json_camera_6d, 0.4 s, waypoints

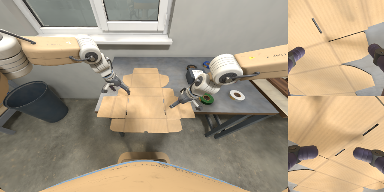R 188 43 572, -20 37 91, -81 46 -37, 45, tips 0 -31 130, 0 30 131. L -146 -29 612, 19 47 86, -92 -23 32, 93, tips 0 55 147, 0 -54 147. Base. Head 0 52. Camera 537, 0 -61 -79
{"right": {"position": [0.188, 0.043, 0.572], "rotation": [0.555, 0.805, -0.211, -0.808, 0.460, -0.367], "gripper": 0.045, "thumb": [0.000, -0.031, 0.130], "index": [0.000, 0.030, 0.131]}, "left": {"position": [-0.146, -0.029, 0.612], "rotation": [-0.347, 0.853, -0.390, -0.919, -0.226, 0.323], "gripper": 0.093, "thumb": [0.000, 0.055, 0.147], "index": [0.000, -0.054, 0.147]}, "base": [0.000, 0.000, 0.000], "head": [-0.001, 0.907]}

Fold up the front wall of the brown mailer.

{"right": {"position": [0.141, 0.107, 0.507], "rotation": [0.871, 0.491, 0.028, -0.438, 0.799, -0.413], "gripper": 0.045, "thumb": [0.000, -0.032, 0.130], "index": [0.000, 0.031, 0.131]}, "left": {"position": [-0.075, -0.034, 0.593], "rotation": [-0.594, 0.739, -0.319, -0.789, -0.454, 0.414], "gripper": 0.093, "thumb": [0.000, 0.055, 0.146], "index": [0.000, -0.054, 0.147]}, "base": [0.000, 0.000, 0.000], "head": [-0.001, 0.904]}
